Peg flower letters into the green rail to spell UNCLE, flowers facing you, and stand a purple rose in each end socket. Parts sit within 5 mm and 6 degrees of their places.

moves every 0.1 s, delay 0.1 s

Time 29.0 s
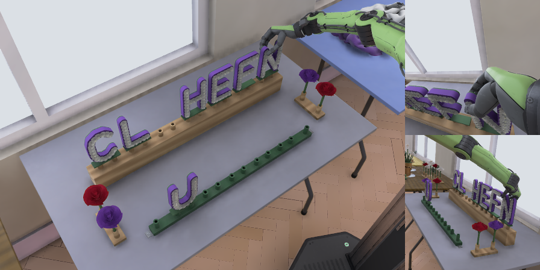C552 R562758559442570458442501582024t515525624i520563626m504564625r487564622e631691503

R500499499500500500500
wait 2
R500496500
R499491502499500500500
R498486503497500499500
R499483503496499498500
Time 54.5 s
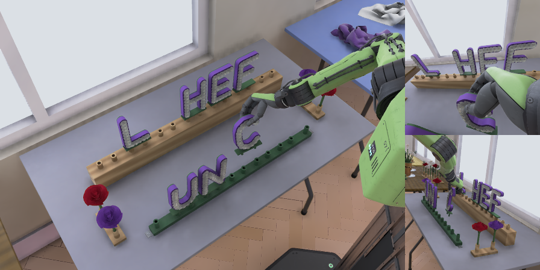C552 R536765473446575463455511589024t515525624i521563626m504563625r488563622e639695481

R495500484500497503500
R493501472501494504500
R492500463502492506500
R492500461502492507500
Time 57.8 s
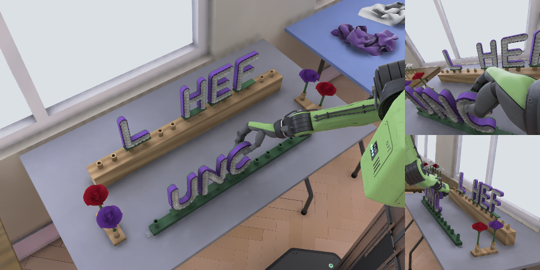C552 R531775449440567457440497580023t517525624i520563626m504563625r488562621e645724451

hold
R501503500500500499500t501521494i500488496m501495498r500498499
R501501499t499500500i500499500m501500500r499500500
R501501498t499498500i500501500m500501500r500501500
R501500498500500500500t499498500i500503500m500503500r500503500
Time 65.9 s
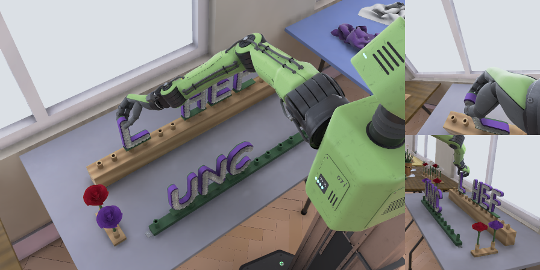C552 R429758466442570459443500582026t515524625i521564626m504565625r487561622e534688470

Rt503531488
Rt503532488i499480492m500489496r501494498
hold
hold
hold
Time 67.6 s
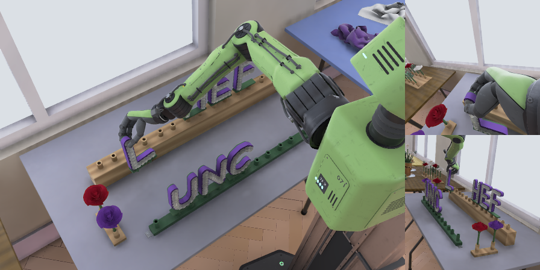C552 R438756437456573448427505568024t517525624i521564626m504564625r488560622e534683472

R529515452499488500500
R530513454499488501500t500532488
R526509463499490501500
R519506474499493501500
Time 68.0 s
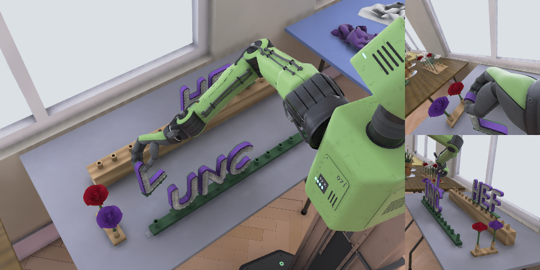C552 R449762420464572441418505557024t516525624i521564626m504564625r488560622e541693470

R510503486500496500500
R504501495
hold
hold
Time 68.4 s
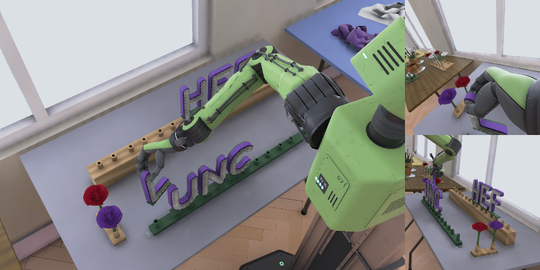C552 R452763414466572439415505553024t516525624i521564626m504564625r488560622e545698468

hold
B499500499
B495500492
B486500479
R501499501 B476501463
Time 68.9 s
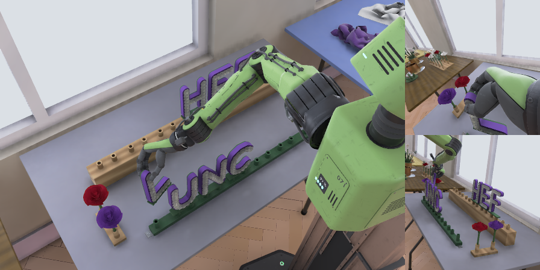C552 R454763416466572440416505554024t516525624i521564626m504564625r488560622e550698470

B466502448
R505498503 B459502437
B453503430
R501499500 B449503425
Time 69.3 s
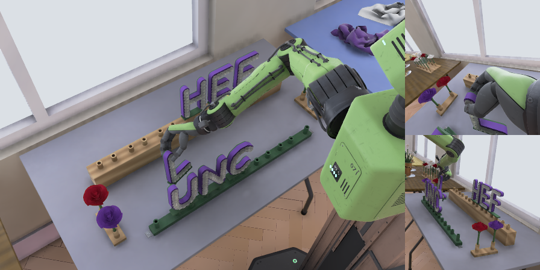C552 R478763441457572445425505566024t516525624i521564626m504564625r488560622e583697481

B448504422
B450504425
Rt499532488m501490496r500495498 B453503429
B458503440
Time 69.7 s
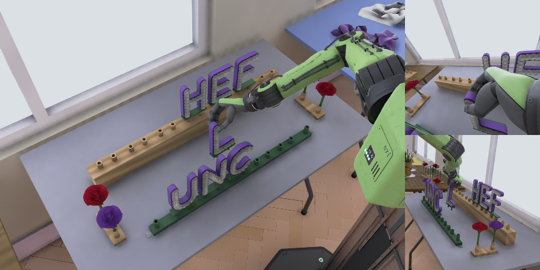C552 R519763470446572456441505581024t516525624i521564626m504564625r488560622e629697485

B466502450
R497500498 B475501463
B485501480
hold
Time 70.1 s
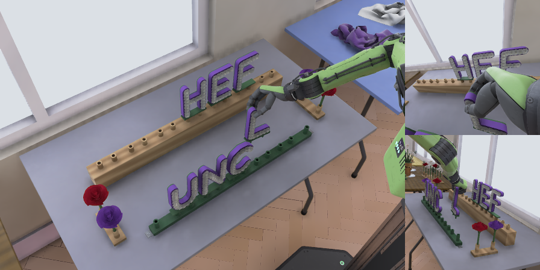C552 R545763481441572463452505588024t515525624i521563626m504564626r487560622e651697483

R497500499
hold
R499500499
hold
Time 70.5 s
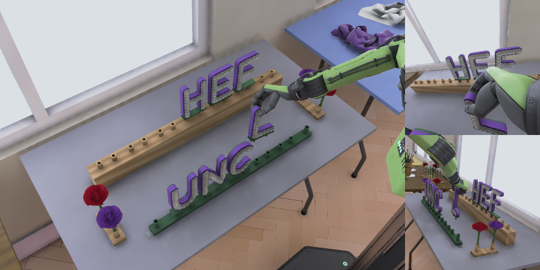C552 R546763482441572464453505588024t515525624i521563626m504564626r487560622e654697483

hold
hold
hold
R500501490501498500500
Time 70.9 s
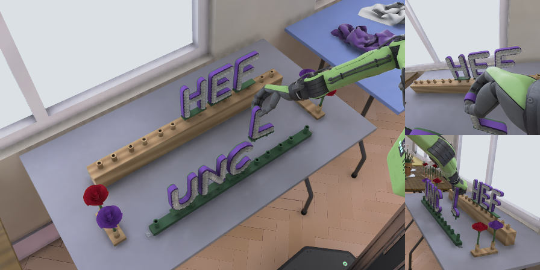C552 R547763482440572464453505588024t515525624i521563626m504564626r487560622e654698482

R502502478501497500500
R504504466502495501500t501532488i499481493
R505505460503493501500
R505505464503493501500
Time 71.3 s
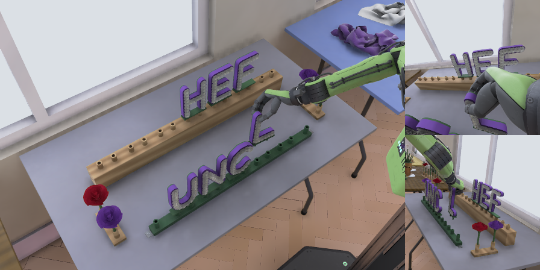C552 R547764472442572463448503586024t515525624i522563626m504564626r487560622e658706476

R504504472502495500500
R503504484501497500500
R502504492
R502503497
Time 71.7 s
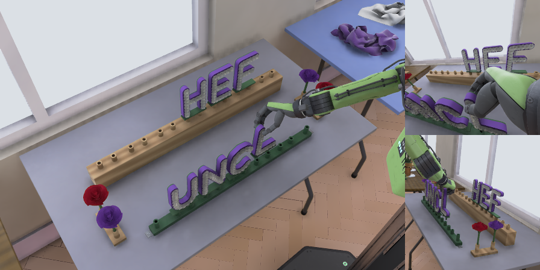C552 R548766462444573461443500582024t515525624i522563626m505564626r487560622e660711470

R501501499
hold
R500499500
R500500500t502533488
R500504499
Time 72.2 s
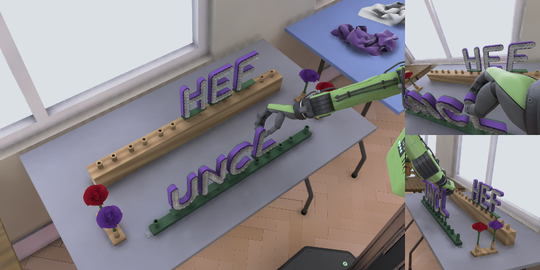C552 R549767462444573461443501582024t515525624i522563626m505564626r487560622e660712469

R501508499
R501509499500500500500
R500508500
R500505500
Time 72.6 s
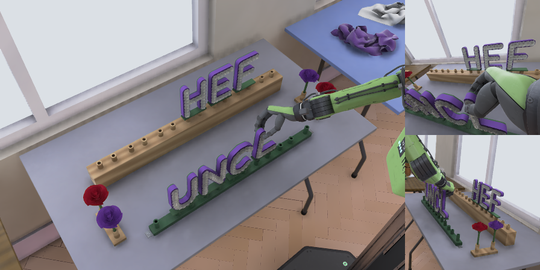C552 R549769461444573461443500582024t515525624i522563626m505564626r487560622e661714467

hold
hold
R500504500500500500500t502536485i498479492m500489495r501494498
R500508500t503538484i498478492m500488495
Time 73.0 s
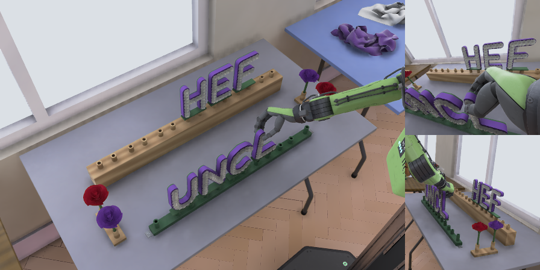C552 R549770461444573461443500582024t516525624i522563626m505564626r487560622e661715465

R501510500500500501500i498478491
R501511501r501493497
R502512501
R504513502
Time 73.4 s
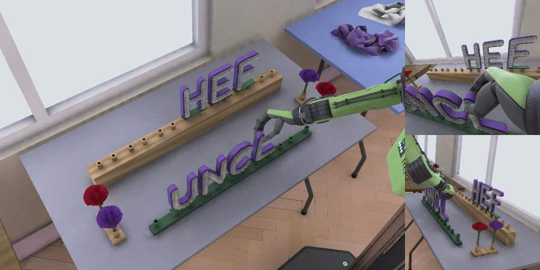C552 R549774462443572461443499582024t517525624i522563626m504564625r488560622e661718463

R504510502
Rt501538483m500488495r500494498
hold
hold
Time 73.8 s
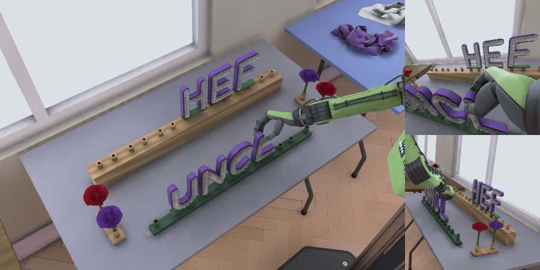C552 R549775462442572461442498582023t518525624i522564626m504564625r488560622e661719462

R502504501500500499500t499520494i499488496m500494497r501497499
R501501499t500500501i500499500m501500500r501500500
R501500498t500498500i500501500m500501500r500502500
Rt500498500i500503500m500503500r500503500
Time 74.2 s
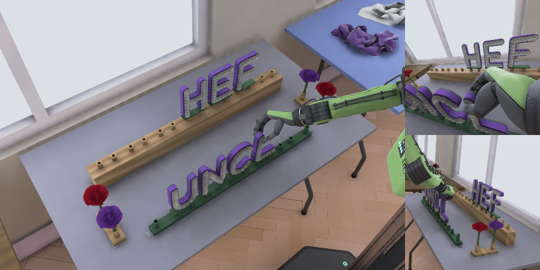C552 R549775462443572461442499582026t518523625i522564626m505565625r488560622e661718462

R502498499t500498499i500504500m500504500r500505500
R502495500500499500500t499494500i500509500m500508500r500511500
R500490501t498487500i499515500m500515500r500513500
R498485501499498501500t498481500i499521499m500519500r500519501
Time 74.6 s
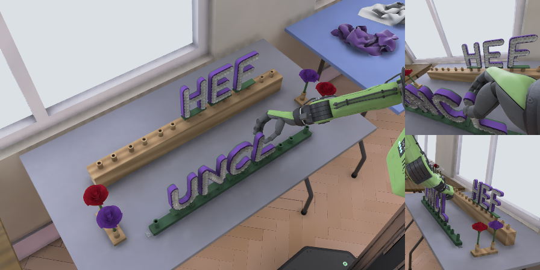C552 R550774461443572460442499581037t517519624i522571626m505571625r488568622e661717463

R496476502499497502500i499517499m500518500r500516501
R493467504499495502500r500516500
R489462511499493502500t499498500
R485463520499493501500
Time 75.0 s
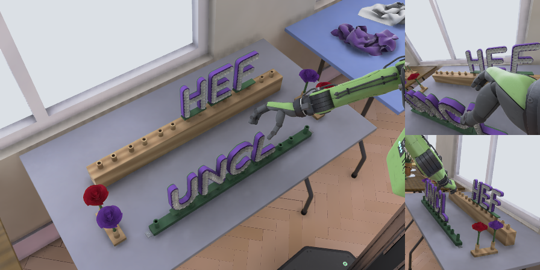C552 R547763463444571456438499578074t516502624i521591625m504591625r488589622e660709472

R483472533499494500500
R484483544
R487490550500499499500
R491491551
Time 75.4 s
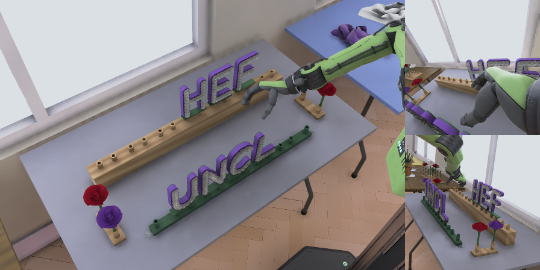C552 R542753477447570452432500574074t515503624i521591625m504591625r488592622e649688489

R493490551
R494488551
R495484550500500501500
R496481546500499500500
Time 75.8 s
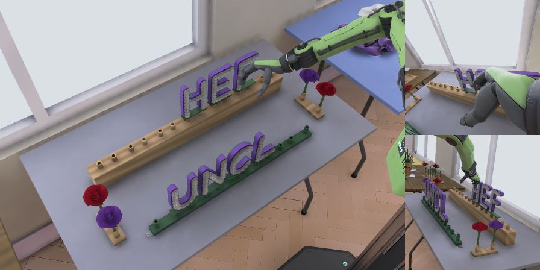C552 R539748499448570452432500573074t515503624i521591625m504591625r488592622e642677494

R498483536
R500488525
R501494513
hold
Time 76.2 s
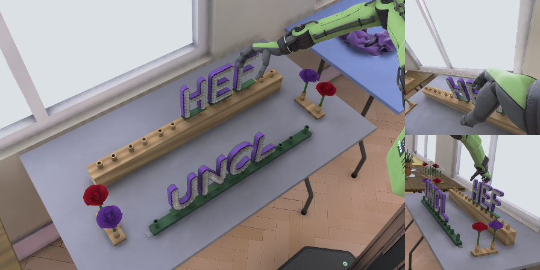C552 R539742512448570451431500573074t515503624i521591625m504591625r488592622e638670495

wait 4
R500500499
hold
hold
B504500500
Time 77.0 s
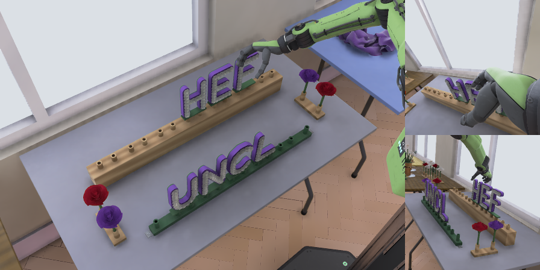C552 R539742513448570451431500573074t515503624i521591625m504591625r488592622e638670496

B515500501
B531500500
B546499494
B555499491
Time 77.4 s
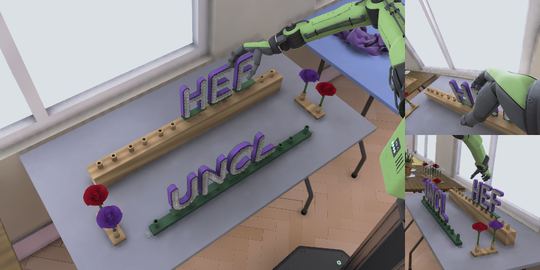C552 R525741511449570450430499571074t515503624i521591625m504591625r488592622e624670497

B557498493
B552498495
B541498495
B525498496
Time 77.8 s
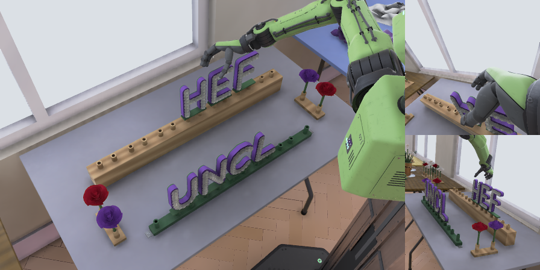C552 R502742514450570450429500571074t515503624i521591625m504591625r488592622e602670499

hold
hold
hold
hold
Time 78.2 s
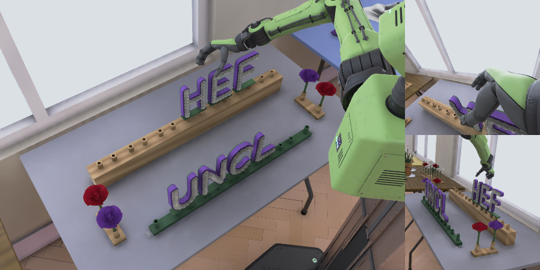C552 R503742515449570450430500572074t515503624i521591625m504591625r488592622e602669499

hold
hold
hold
hold
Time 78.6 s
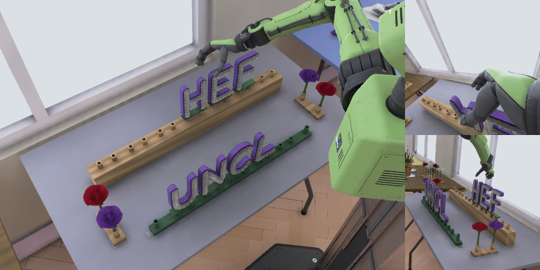C552 R502742515449570450430500572074t515503624i521591625m504591625r488592622e601670499

hold
hold
R503503507500501500500t500503500i500496500m500498500r500499500 B500500500
R509506515499502499500t500506500i500494500m500495500r500496500
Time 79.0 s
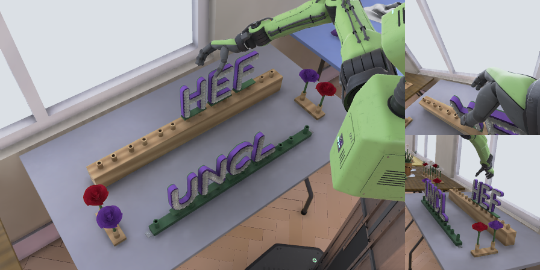C552 R502742515449570450430500571074t515503624i521591625m504591625r488592622e601670499

R518510525498504499500i500494500
R525514528498505499500t500505500i500494500m500495500r500496500
R525521522499506499500t500505500i500494500m499495500r500496500
R520524511500507500500i500494500m499495500r500496500
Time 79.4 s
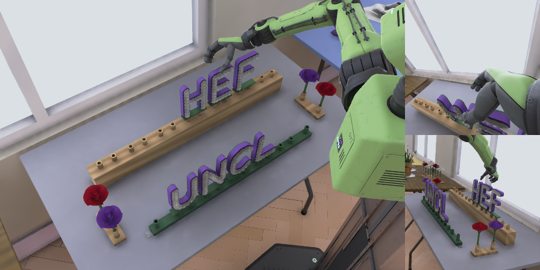C552 R510747525447570452434502575061t515509624i521583625m504586625r488587622e603672499

R513522503501506501500t500504500i500495500m500495500r500496500
R507518500502505501500t500504500i500495500m500495500r500495500
R503513499502505500500t500504500i500495500m500495500r500495500
R501508499501504500500t500504500i500496500m500495500r500495500
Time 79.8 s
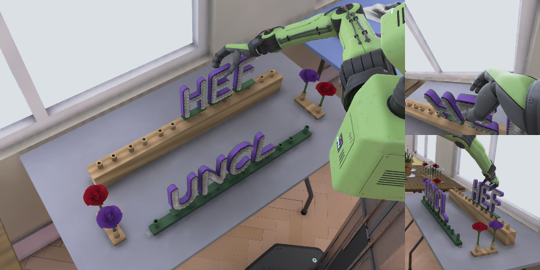C552 R515755526443570457441501581049t515514624i521577625m504579626r488582622e608681496

R500504500t500504500i500496500m500495500r500495500
Rt500504500i500496500m500495500r500495500
Rt500504500i500496500m500495500r500495500
Rt500504500i500496500m500495500r500494500
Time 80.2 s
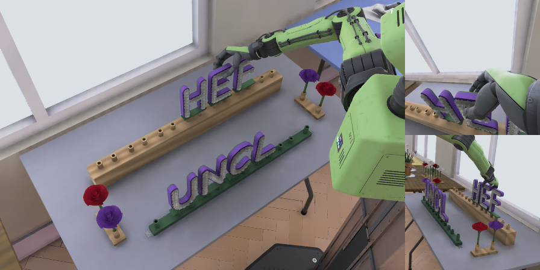C552 R515757526441570459443500582039t515518624i521572625m504573626r488576622e609683495

Rt500504500i500496500m500495500r500494500
Rt500504500i500496500m500495500r500494500
Rt500504500i500496500m500494500r500494500
Rt500504500i500496500m500494500r500494500
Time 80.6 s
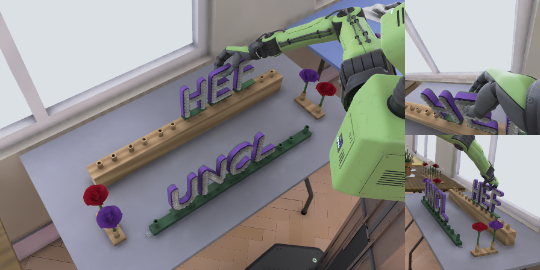C552 R515757526441570459443500582028t515523624i521566625m504566626r488568622e609683495

Rt500499500i500496500m500497500r500494500
Rt500507499i500498500m500498499r500495499
Rt501520495i499492498m500496498
Rt503533489i499487495m500493496r500496498
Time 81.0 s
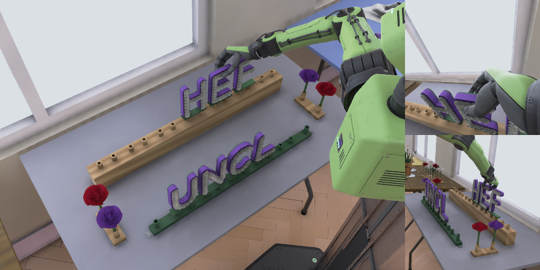C552 R515757526441570459443500582027t515522625i521564625m504564626r488563622e609683495

R499499500t503534487i499485494m501491496r500495498
R499496500t503534487i500482493m501489496
R497492501499500499500t503533488
R496487503498500497500
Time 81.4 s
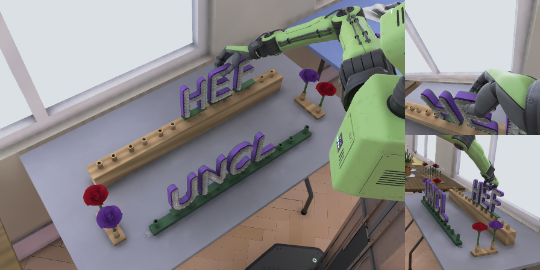C552 R515756527442570459443500582024t516526624i521564625m504564625r487564622e609683495

R495483504497499497500
R496481504497495498500
R499482502498490500500
R504488497502486502500
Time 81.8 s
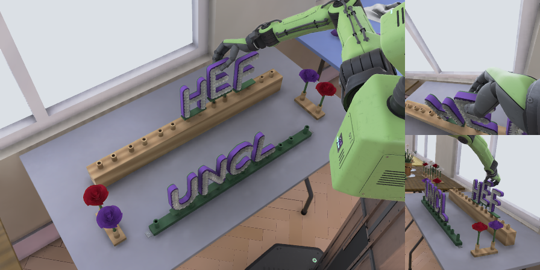C552 R513750528446570454439505579024t516525624i522564625m504564625r487563622e605675498

R507495491504483503500
R509499482504482501500
R509502473502483498500
R506510461499487495500
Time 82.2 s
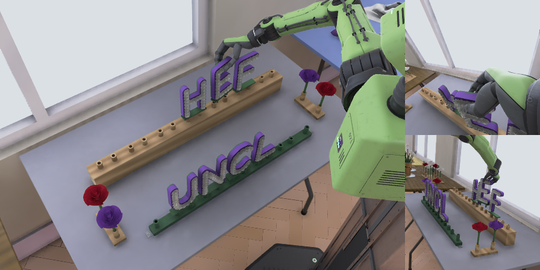C552 R517748521459572444420501560024t517525624i522564625m504564625r487563622e604672499

R503517451497492494500t501533487
R502521446497496496500
R502520447498499498500
R504516457498500499500
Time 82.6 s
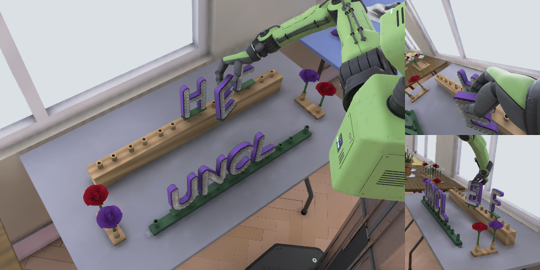C552 R518755503467572439416508554024t516525624i522564625m504564625r487563622e604671499

R505511470
R504506484
R501502494
hold
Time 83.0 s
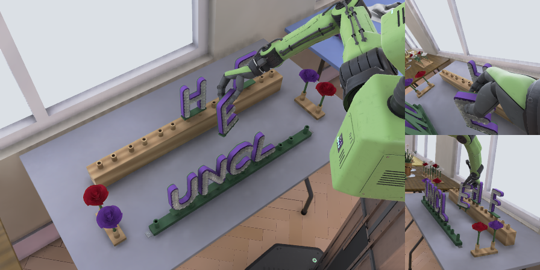C552 R519759492468571438416509554024t516525624i522564625m504564625r487563622e608675498

Rt500533487
hold
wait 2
R500499501
hold
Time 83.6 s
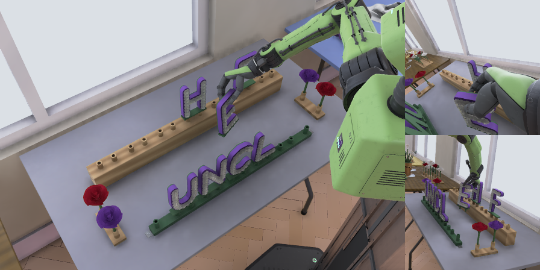C552 R519759492468571438416509554024t516525624i522564625m504564625r487563622e608675498

hold
hold
B499500496
B496500484
B491500466
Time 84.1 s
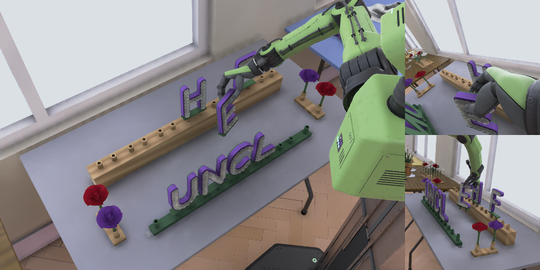C552 R520759493467571438417509554024t516525624i522564625m504564625r487563622e610675497

Rt499533487 B486501448
R504499501 B483501436
B481501430
R502500500 B481501431
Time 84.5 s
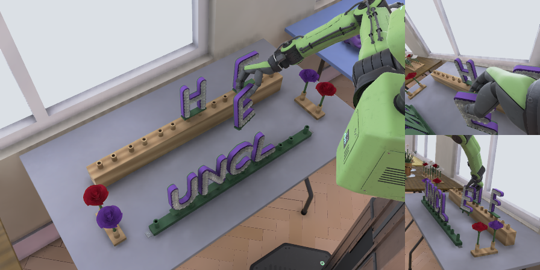C552 R540759502460571443424509564024t515525624i522564625m504564625r487564622e629675495

R499500499 B483501435
B486501445
B489501460
R498500499 B494500479
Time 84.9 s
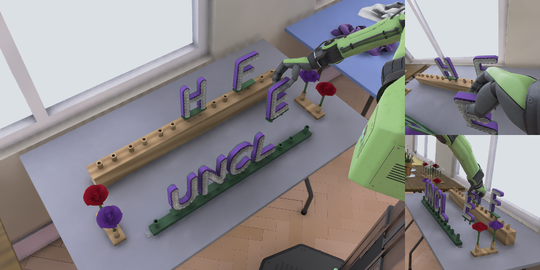C552 R573759510450571451437509577024t515525624i522564625m504564625r487564622e658675487

hold
R496499499
hold
hold
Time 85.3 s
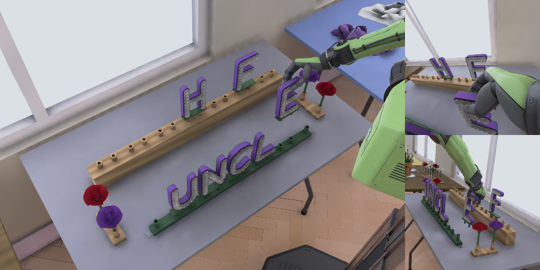C552 R578759510448571453440509579024t515525624i522564625m504564625r487564622e664675485

hold
hold
R500500500
hold
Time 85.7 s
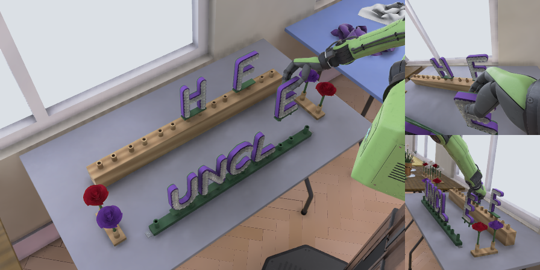C552 R579759510448571453440509579024t515525624i522564625m504564625r487564622e664675485

hold
hold
R499502492
R497505483
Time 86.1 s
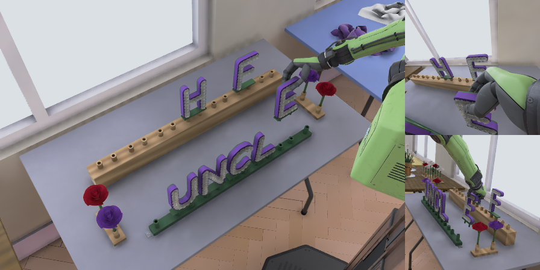C552 R578759510448571453440509579024t515525624i522564625m504564625r487564622e664675485

R496509470500500499500
R496511461
R497510459501500498500
R498507463
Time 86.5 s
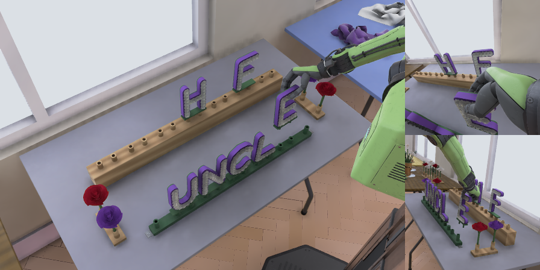C552 R577763500449572453440509579024t515525624i522564625m504564625r487564622e667678482

R499505471
R500504479501500500500
R501503488
R502503493
